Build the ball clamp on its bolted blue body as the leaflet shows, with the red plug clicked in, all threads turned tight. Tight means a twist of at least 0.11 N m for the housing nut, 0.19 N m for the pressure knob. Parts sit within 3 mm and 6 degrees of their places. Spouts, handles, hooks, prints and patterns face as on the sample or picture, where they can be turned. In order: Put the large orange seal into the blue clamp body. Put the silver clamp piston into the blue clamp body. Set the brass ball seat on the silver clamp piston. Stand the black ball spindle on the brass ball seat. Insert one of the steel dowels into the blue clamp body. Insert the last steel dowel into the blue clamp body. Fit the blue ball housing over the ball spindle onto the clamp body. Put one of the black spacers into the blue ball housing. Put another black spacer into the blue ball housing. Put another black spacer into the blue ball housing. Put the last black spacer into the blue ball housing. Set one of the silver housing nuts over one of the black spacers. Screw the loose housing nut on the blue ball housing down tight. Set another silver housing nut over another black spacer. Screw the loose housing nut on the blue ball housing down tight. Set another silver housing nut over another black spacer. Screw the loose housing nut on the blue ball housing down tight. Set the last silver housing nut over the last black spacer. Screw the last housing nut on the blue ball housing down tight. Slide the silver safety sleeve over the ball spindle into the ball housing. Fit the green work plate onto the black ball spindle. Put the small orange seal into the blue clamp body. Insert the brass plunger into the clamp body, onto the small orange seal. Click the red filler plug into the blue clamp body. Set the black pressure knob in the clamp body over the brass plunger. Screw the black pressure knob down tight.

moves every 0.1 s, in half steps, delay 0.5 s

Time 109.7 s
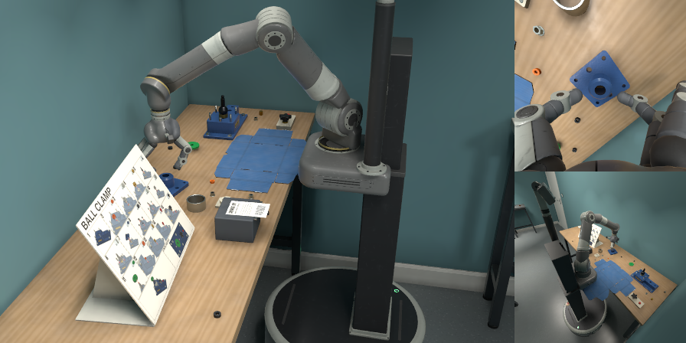C527 R424720685500600500407500463059t500457667i530625657m500540669r470625657e511605671

R498510501500464500500e495502504
R498516501500466500500
R498522501500470500500
R500530500500482500500
R500536500
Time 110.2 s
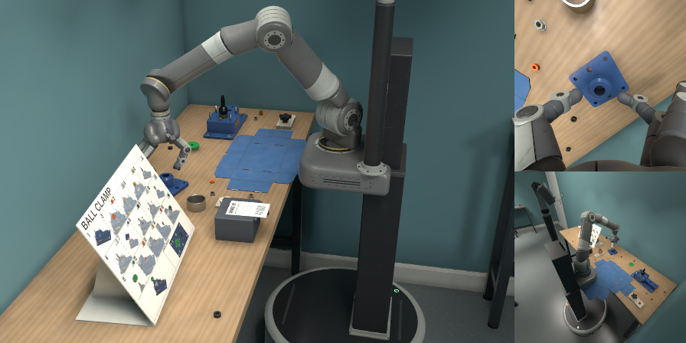C527 R424720686500600500411500454059t500457667i530625657m500540669r470625657e511605672

R500536500
R500528500
R501516502
hold
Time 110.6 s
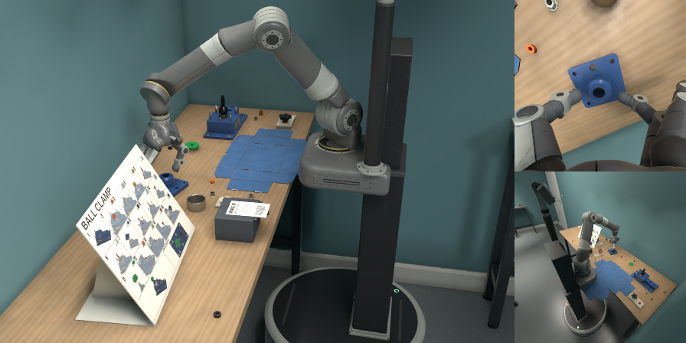C527 R424724686500600500426500433059t500457667i530625657m500540669r470625657e509606674

R502500499
hold
R500500500
hold
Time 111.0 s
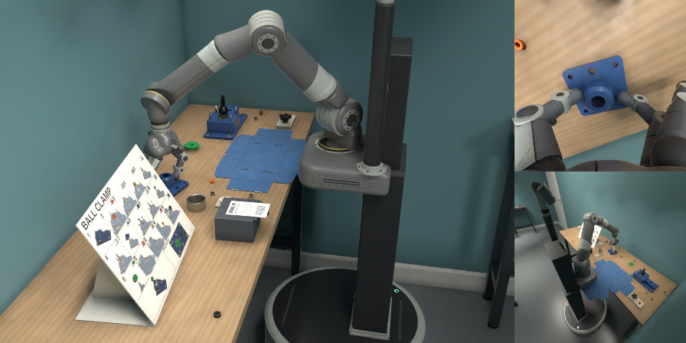C527 R424731686500600500428500431059t500457667i530625657m500540669r470625657e506609673

hold
hold
R500500500t500504495m500495493
R500502500t500506491
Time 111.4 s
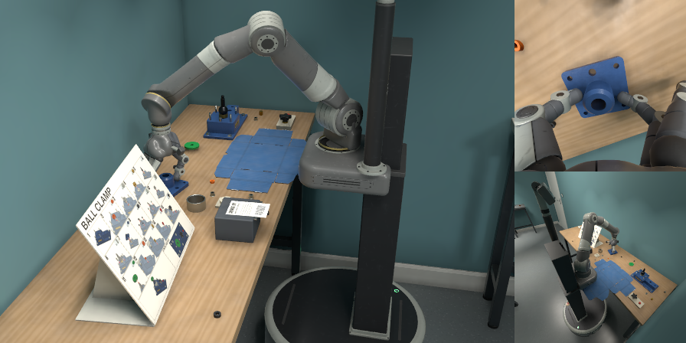C527 R424732686500600500428500431059t500457667i530625657m500540669r470625657e506609673

Rt500505492m500496493
Rt500502496m500496496
Rt500497505m500496498
Rm500496499
Rm500495500
Rm500495500
Rt500507496i500499501m500494498r500499501
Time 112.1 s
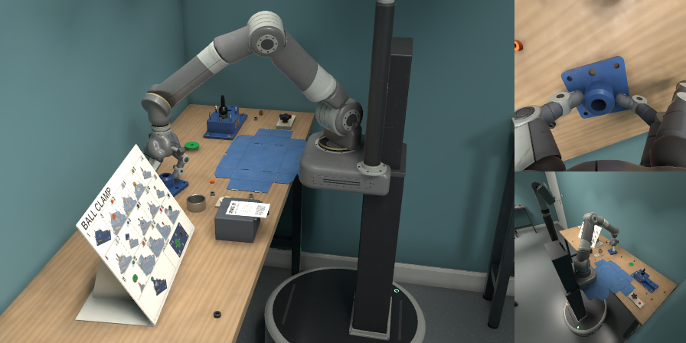C527 R424732686500600500428500431050t500462660i530625657m500535661r470625657e506609673

Rt500517492i500495504m500482492r500496503
Rt500524487i500493506m500472484r500493506
Rt500524488i500493506m500469482r500492507
Rt500522488i500492506m500468482r500492506
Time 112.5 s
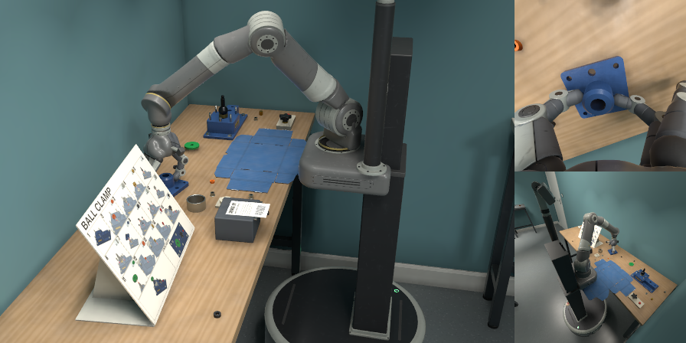C527 R424732685500600500428500431049t500459665i530625657m500531660r470625657e506609673

Rt500522488i500492506m500468483r500492506
R500492500i500492506r500492506
Ri500492505r500492505
R500492500i500492505r500492505
